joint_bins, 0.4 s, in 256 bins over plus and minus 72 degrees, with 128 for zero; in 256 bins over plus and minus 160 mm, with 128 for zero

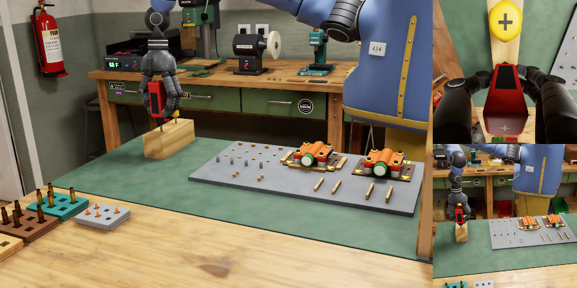R joints 130 50 -129 104 -70 18 31, 781 -391 141, 13 5 -99, -34 94 1, 36, tips 0 -29 177, 15 29 178, -15 30 178. Torso joints 635. Camera 1516 794 515, -59 -74 -34, -77 64 -6

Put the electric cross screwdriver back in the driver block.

128 128 128 128 128 128 128 62 128 110 135 128 143 132 128 142 132 128
